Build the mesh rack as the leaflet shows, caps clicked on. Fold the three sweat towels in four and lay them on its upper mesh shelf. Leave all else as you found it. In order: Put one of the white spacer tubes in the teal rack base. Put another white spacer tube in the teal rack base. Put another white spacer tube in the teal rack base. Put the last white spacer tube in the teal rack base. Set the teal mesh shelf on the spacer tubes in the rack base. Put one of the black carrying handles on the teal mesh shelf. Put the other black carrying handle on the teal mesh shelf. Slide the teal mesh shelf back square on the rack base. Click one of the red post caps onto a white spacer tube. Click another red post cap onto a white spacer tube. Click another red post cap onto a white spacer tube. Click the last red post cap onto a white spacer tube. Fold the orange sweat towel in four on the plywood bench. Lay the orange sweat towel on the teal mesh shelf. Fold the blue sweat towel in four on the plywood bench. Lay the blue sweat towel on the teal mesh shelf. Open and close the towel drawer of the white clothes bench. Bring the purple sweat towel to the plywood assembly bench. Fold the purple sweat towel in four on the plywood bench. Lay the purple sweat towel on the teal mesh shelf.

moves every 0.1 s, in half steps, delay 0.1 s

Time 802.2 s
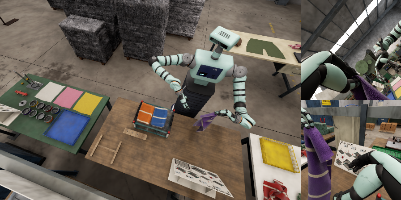C557 R583713380570571491487500401061t513503605i518576605m503576605e510679467 L624696351419553525550585484001t513469604i518456606m503455606e703730386

hold
hold
hold
hold
hold
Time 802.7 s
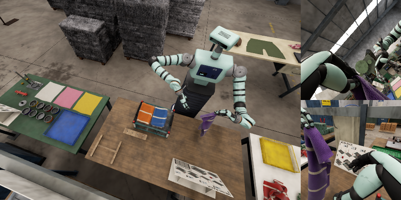C557 R582713380570571491487500401061t513503605i518576605m503576605e510679467 L624696352419553525551585484001t513469604i518456606m503455606e703730386

hold
hold
hold
hold
hold
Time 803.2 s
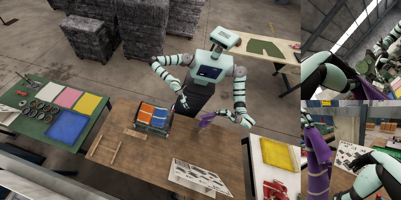C557 R582713380570571491487500401061t513503605i518576605m503576605e510679467 L624696352419553525551585484001t513469604i518456606m503455606e703730386

hold
hold
hold
hold
hold
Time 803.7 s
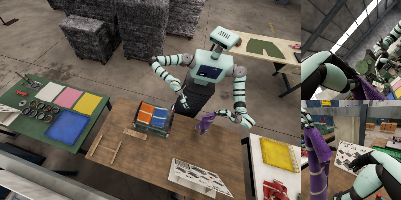C557 R582713380570571491487500401061t513503605i518576605m503576605e510679467 L624696352419553525551585484001t513469604i518456606m503455606e703730386

hold
hold
hold
hold
hold
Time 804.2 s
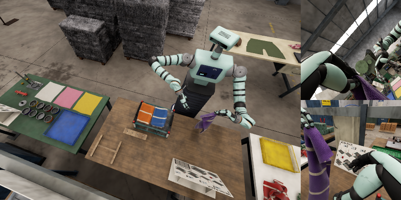C557 R582713380570571491487500401061t513503605i518576605m503576605e510679467 L624696352419553525551585484001t513469604i518456606m503455606e703730386

hold
hold
hold
hold
hold
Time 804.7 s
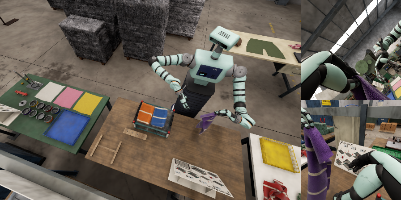C557 R582713380570571491487500401061t513503605i518576605m503576605e510679467 L624696352419553525551585484001t513469604i518456606m503455606e703730386

hold
hold
hold
hold
hold
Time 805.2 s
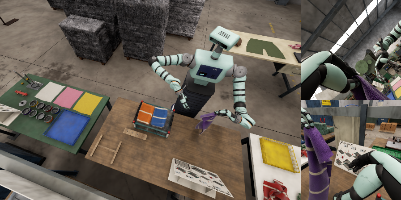C557 R582713380570571491487500401061t513503605i518576605m503576605e510679467 L624696352419553525551585484001t513469604i518456606m503455606e703730386

hold
hold
hold
hold
hold
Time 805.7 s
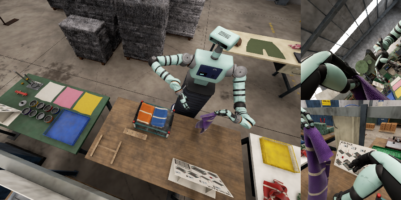C557 R582713380570571491487500401061t513503605i518576605m503576605e510679467 L624696352419553525551585484001t513469604i518456606m503455606e703730386

hold
hold
hold
hold
hold
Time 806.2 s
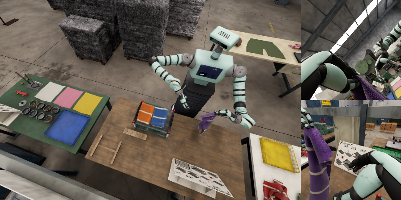C557 R582713380570571491487500401061t513503605i518576605m503576605e510679467 L624696352419553525551585484001t513469604i518456606m503455606e703730386

hold
hold
hold
hold
hold
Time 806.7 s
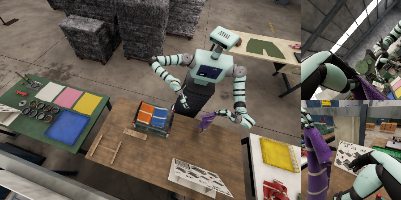C557 R582713380570571491487500401061t513503605i518576605m503576605e510679467 L624696352419553525551585484001t513469604i518456606m503455606e703730386

hold
hold
hold
hold
hold
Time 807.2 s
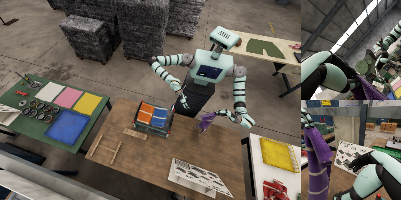C557 R582713380570571491487500401061t513503605i518576605m503576605e510679467 L624696352419553525551585484001t513469604i518456606m503455606e703730386

hold
hold
hold
hold
hold
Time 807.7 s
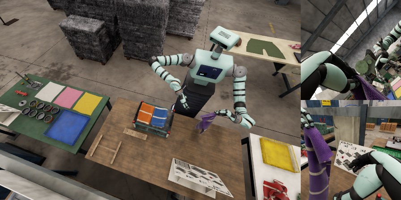C557 R582713380570571491487500401061t513503605i518576605m503576605e510679467 L624696352419553525551585484001t513469604i518456606m503455606e703730386

hold
hold
hold
hold
hold
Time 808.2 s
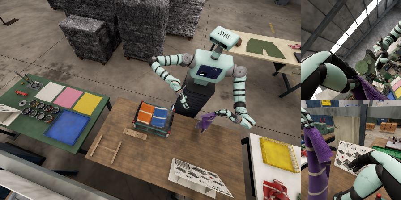C557 R582713380570571491487500401061t513503605i518576605m503576605e510679467 L624696352419553525551585484001t513469604i518456606m503455606e703730386

hold
hold
hold
hold
hold
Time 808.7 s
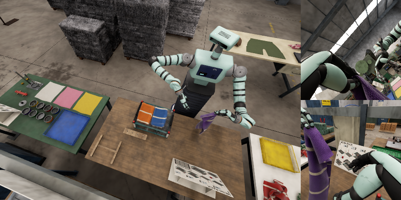C557 R582713380570571491487500401061t513503605i518576605m503576605e510679467 L624696352419553525551585484001t513469604i518456606m503455606e703730386

hold
hold
hold
hold
hold
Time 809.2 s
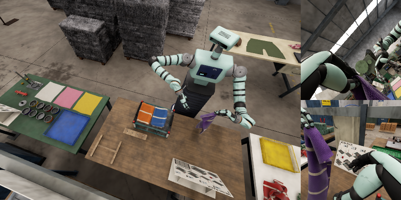C557 R582713380570571491487500401061t513503605i518576605m503576605e510679467 L624696352419553525551585484001t513469604i518456606m503455606e703730386

hold
hold
hold
hold
hold
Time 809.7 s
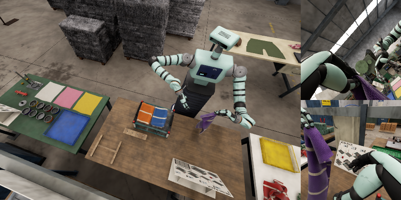C557 R582713380570571491487500401061t513503605i518576605m503576605e510679467 L624696352419553525551585484001t513469604i518456606m503455606e703730386

hold
hold
hold
hold
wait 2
L503498503496502498500
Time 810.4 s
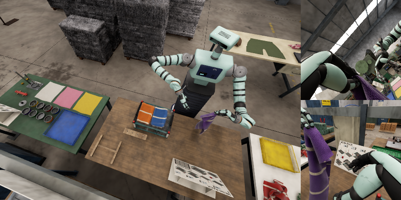C557 R582713380570571491487500401061t513503605i518576605m503576605e510679467 L624696352419553525551585484001t513469604i518456606m503455606e703730386

L502498505493504497500
L501498507491508496500
L501500507486510496500
L501500507483512495500
L502500510482512492500
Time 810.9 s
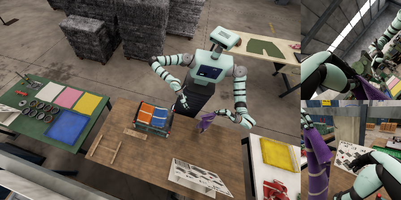C557 R582713380570571491487500401061t513503605i518576605m503576605e510679467 L624696352422557525552582475001t513469604i518456606m503455606e703728385

L502500510483512493500
L502498510483512493500
L502500510482512492500
L502500510482512492500
L501500507483512495500
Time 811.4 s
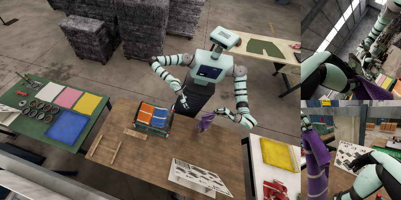C557 R582713380570571491487500401061t513503605i518576605m503576605e510679467 L624698354429567523553572455001t513469604i518456606m503455606e702722381

L501500509483512495500
L502500510483512493500
L502500510483512493500
L502500510483512493500
L502500510482512492500
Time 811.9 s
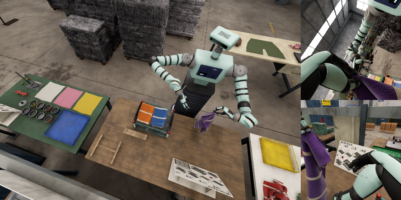C557 R582713380570571491487500401061t513503605i518576605m503576605e510679467 L624699356436574520551560438001t513469604i518456606m503455606e701717379

L502500510482514492500
L502500510483514493500
L501500509483512495500
L502502510483512495500
L502500510483512493500
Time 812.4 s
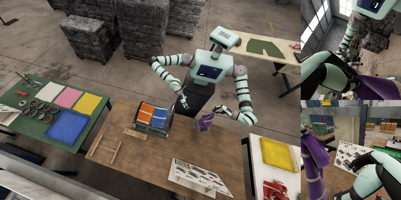C557 R582713380570571491487500401061t513503605i518576605m503576605e510679467 L625700358443581514546545423001t513469604i518456606m503456605e700712377

L502500510483512493500
L502500510482512492500
L502500510482512492500
L502500510483512495500
L502502510483512495500
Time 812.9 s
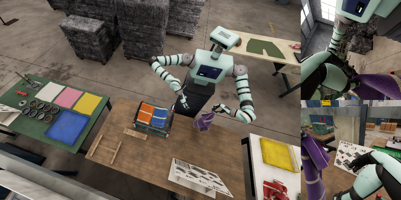C557 R582713380570571491487500401061t513503605i518576605m503576605e510679467 L625701360450586506539528412001t514469604i518456606m503456605e699707375

L502502510483512493500
L502500510483512493500
L502500510483512495500
L502500510483512495500
L502500510485510494500
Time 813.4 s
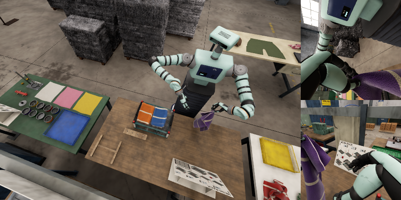C557 R582713380570571491487500401061t513503605i518576605m503576605e510679467 L625703361455589497529511405000t514469604i518456606m503456605e698704374

L503500508489508495500
L502500505493506497500
L502498505494504498500
hold
hold
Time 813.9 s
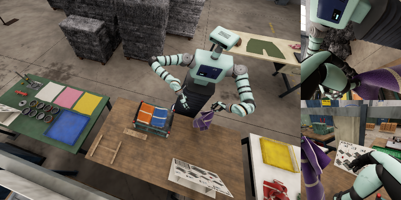C557 R582713380570571491487500401061t513503605i518576605m503576605e510679467 L625703363459591491522500402000t514469604i518456606m503456605e698702373

hold
hold
hold
hold
hold
hold
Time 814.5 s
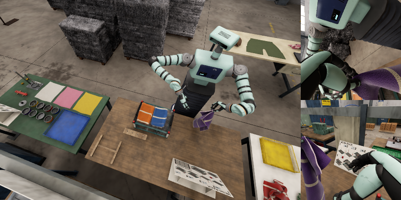C557 R582713380570571491487500401061t513503605i518576605m503576605e510679467 L625703363459591491522500402000t514469604i518456606m503456605e698701373

hold
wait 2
R510498498501502498500t500504500i500496500m500495500
R520500493503502497500t500505500i500495500
R532504487503504497500t500505500m500495500
R541506481506506496500t500505500i500495500m500495500
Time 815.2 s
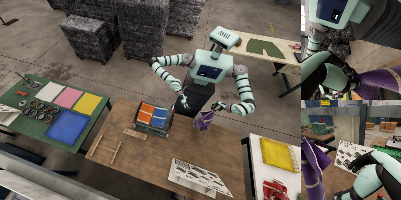C557 R584713379571570491487501401055t513505605i518573605m503572605e510679465 L625703363459591491522500402000t514469604i518456606m503456605e698701373

R546506479507506494500t500504500i500495500m500495500
R550506480508508492500t500504500m500497500
R550506480508508492500t500505500i500497500
R548504479507506494500t500501500i500499500
R540504482505506493500t500504500i500497500m500498500
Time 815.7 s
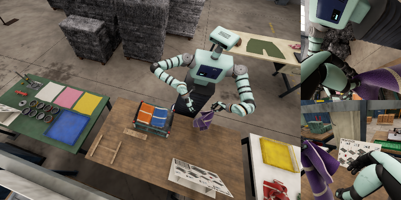C557 R596716373574566491481509402043t513511605i517567605m503567605e515685452 L625703362459591491522500402000t514469604i518456606m503456605e698701373

R532502486504506495500t499500500i500501500m500499500
R524502491503504497500i500501500
R515500496t500499500m500501500
R508498501t500499500
hold
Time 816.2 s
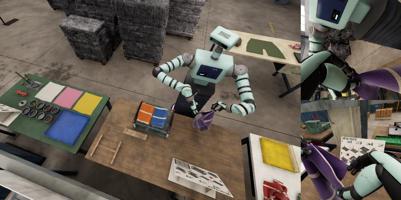C557 R604717369576564491477514404041t512513605i517566605m503566605e519688444 L625703362459591491522500402000t514469604i518456606m503456605e698701373

hold
hold
hold
hold
hold
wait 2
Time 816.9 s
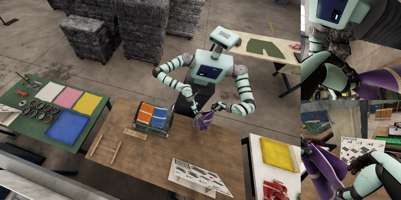C557 R604717369576564491477514404042t512512605i517567605m503567605e519688443 L625703362459591491522500402000t514469604i518456606m503456605e698701373

R501498503
hold
hold
hold
hold
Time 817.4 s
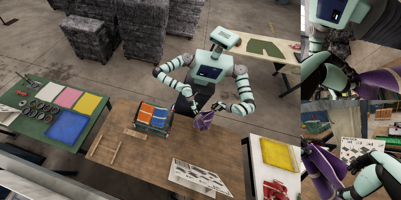C557 R604717369576564491477514404042t512512605i517567605m503567605e519688443 L625703362459591491522500402000t514469604i518456606m503456605e698701373

hold
hold
hold
hold
hold
hold
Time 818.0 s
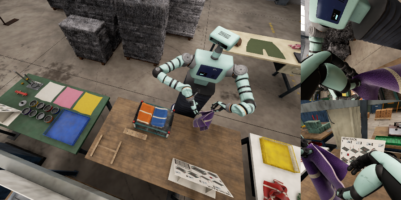C557 R604717369576564491477514404042t512512605i517567605m503567605e519688443 L625703362459591491522500402000t514469604i518456606m503456605e698701373

hold
R506500502
R510502502
R515506500
R520510500
R522514501
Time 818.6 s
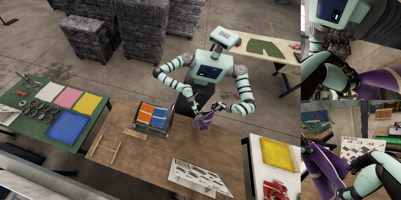C557 R606718369576564491477514404042t512512605i517567605m503567605e520689442 L625703363459591491522500402000t514469604i518456606m503456605e698701373

R522514501
R522512499
R522512501
R519512502
R517508501
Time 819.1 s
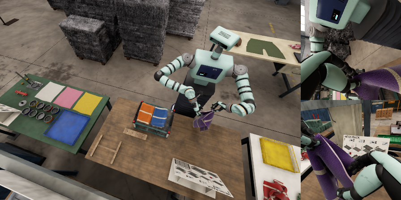C557 R612723368576564491477514404042t512512605i517567605m503567605e523693438 L625703362459591491522500402000t514469604i518456606m503456605e698701373

R511504500
R506502502
R503500503
hold
hold
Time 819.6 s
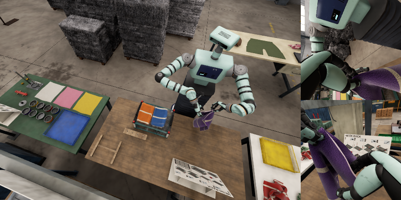C557 R614725368576564491477514404042t512512605i517567605m503567605e525696437 L625703362459591491522500402000t514469604i518456606m503456605e698701373

hold
Rt500501500i500499500m500499500
Rt500505500i500495500m500495500
hold
Rt500505500i500495500m500495500
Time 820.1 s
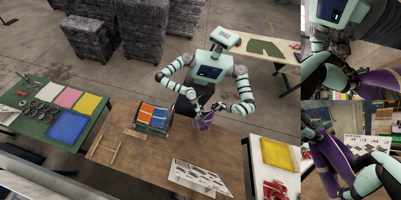C557 R614725368576564491477514404040t513513605i517565605m503565605e525696437 L625703362459591491522500402000t514469604i518456606m503456605e698701373

Rt500504500i500495500m500495500
Rt500504500i500495500m500495500
Rt500504500i500495500m500495500
Rt500505500i500494500m500495500
Rt500505500i500494500m500495500
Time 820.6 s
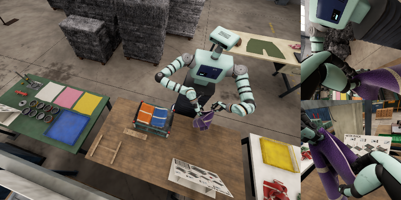C557 R614725368576564491477514404025t513520605i517557605m503557605e525696437 L625703362459591491522500402000t514469604i518456606m503456605e698701373

Rt500505500i500494500m500495500
Rt500505500i500494500m500495500
Rt500505500i500494500m500495500
Rt500505500i500494500m500495500
Rt500505500i500494500m500495500
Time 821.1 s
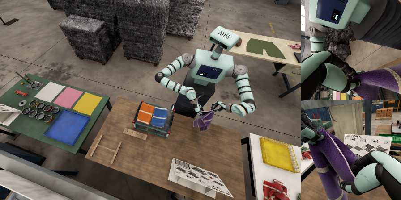C557 R614725368576564491477514404010t513527605i517548606m504550605e525696437 L625703362459591491522500402000t514469604i518456606m503456605e698701373

Rt500505500i500493499m500495500
Rt500506500i500493498m500495500
Rt500507499m500495500
Rt500503499i500496499m500494500
Rt500506498m500498499
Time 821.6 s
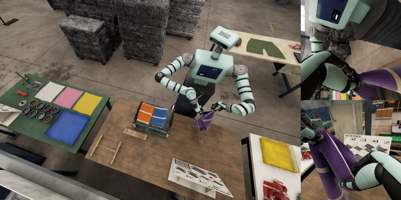C557 R614725368576564491477514404001t513530606i518544606m503544606e525696437 L625703362459591491522500402000t514469604i518456606m503456605e698701373

Rt501515495i499491496m500496497
Rt502523492i498487495m501495496
Rt502526490i498484493m501492496
hold
hold
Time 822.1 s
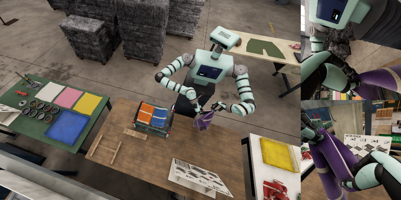C557 R614725368576564491477514404000t512531606i516543606m504543606e525696437 L625703362459591491522500402000t514469604i518456606m503456605e698701373

Rt503525489m500492495
hold
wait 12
R499488502496500505500 L505498498504488495500
R497478503492498508500 L511498496508476491500
R497476503490498509500 L513498495510472491500
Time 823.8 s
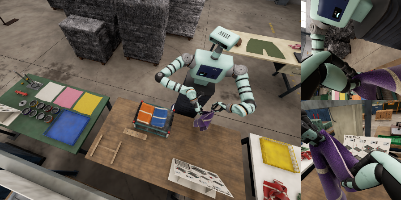C557 R614723368575565490477511403000t512531605i516543606m504543606e525695437 L626704362461592491528502404000t514469604i518456606m503456605e698701373

R497476503489498510500 L511500494510472491500
R497476501489498510500 L511500494510472491500e510506502
R497474501489498510500 L509498495510472491500
R496474500489498510500 L507498494508472491500
R498476499490498509500 L509500495508472492500
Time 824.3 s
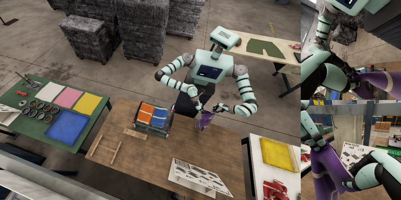C557 R612717367569571484479499402000t512531605i516543606m504543606e524691437 L629704359472596491553507416001t514469605i518456606m503456605e703702374

R500476500489498510500 L509498495509472493500
R500474500489498510500 L509498495509474493500
R501474498489498510500 L506498496511474494500
R501474498489498510500 L506498496511472496500
R499474497489498510500 L507500494510472498500
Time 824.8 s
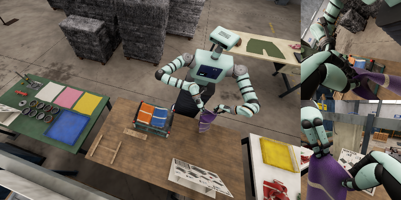C557 R612711366561576478481487403000t512531605i516543606m504543606e524687436 L631705357481598494574510434001t513470605i518456606m503456605e707702374

R500474496488498512500 L507500494513472501500
R500474496488500512500e508476492 L509500495512472503500
R499472497489500510500e504476495 L509498495512472503500e514520508
R497472497490498513500 L508500497513472506500
R495472496490498513500 L506502496513472506500
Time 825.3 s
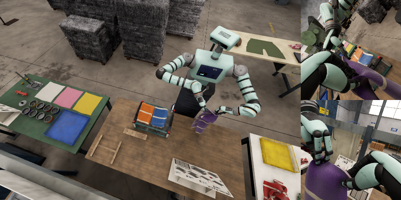C557 R611705364553580471485475404000t512531605i516543606m504543605e526681434 L632705356480598501589518458001t513469604i518456606m503454606e711705376

R496470494488500512500 L507500494513472506500
R495472496488500512500 L507500494512472507500
R494480499 L506502496507482505500
R495488502497500501500 L507502499502494501500
L504500500
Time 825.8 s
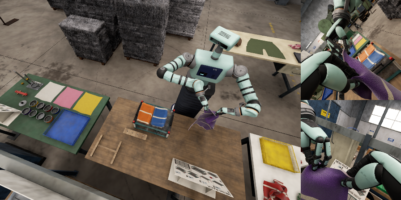C557 R611700362545582465488466407000t514531606i516544606m504541604e527677433 L633705355474596506594527479002t512469604i518456606m503452606e716709378

Rm500494498
hold
hold
L501496503500500500500
hold
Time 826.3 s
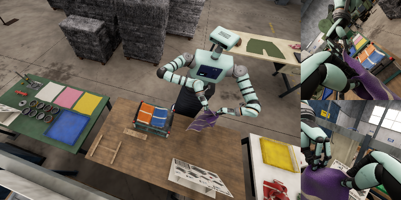C557 R611700362546582465488466407000t514531606i516544606m503541604e527678433 L633705355473596506594527480002t512469604i518456606m503453606e716709378

hold
hold
Li498516493
Lt502490496i499506497m500503498
Lt501508500i500488501m500488500
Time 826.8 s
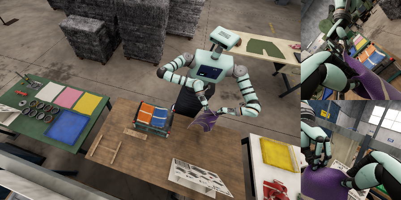C557 R611700362546582465488466407000t514531606i516544606m503541604e527677433 L633705355473596506594528480002t512469604i518456606m503453606e716709378

Lt500521500i500475499m500482499
Lt500524500i499479499m501479498
L500498504t500518500i500483498m501485499
Lt500508500m500493500
Li500497500
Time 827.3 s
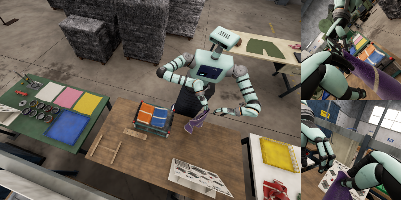C557 R610700362546582465488466407000t514531606i516543606m503542605e527677433 L633705355473596506594527480048t513491604i518431605m504430605e716709378

hold
hold
hold
hold
hold
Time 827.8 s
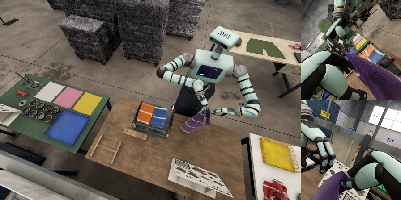C557 R610700362546582465488466407000t514531606i516543606m503542605e527677433 L633705355474596506594527480050t513492605i518430605m503429605e716709378

hold
hold
hold
hold
hold
